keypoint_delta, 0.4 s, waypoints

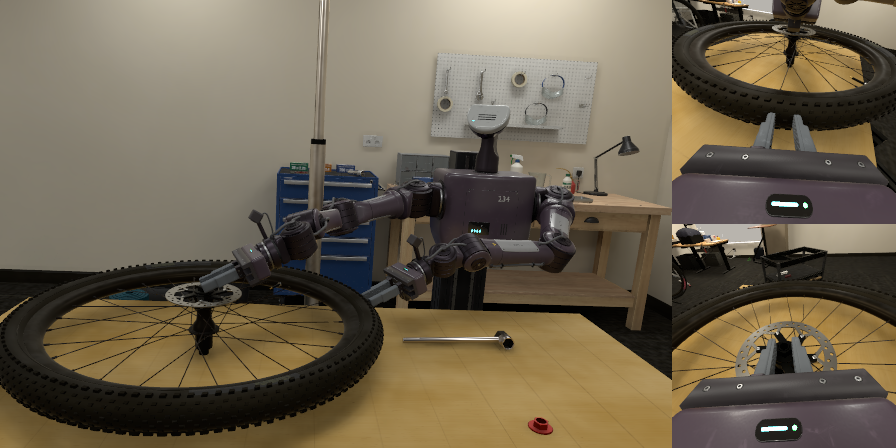R -244 340 1009, -86 39 -33, -36 -1 93, 22. L 102 403 1147, -84 38 -38, -42 0 91, 25. Camera 491, 1 20 98, 100 -5 0

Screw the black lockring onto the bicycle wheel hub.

R500500503508501486498501503 L499501500497499503501499495
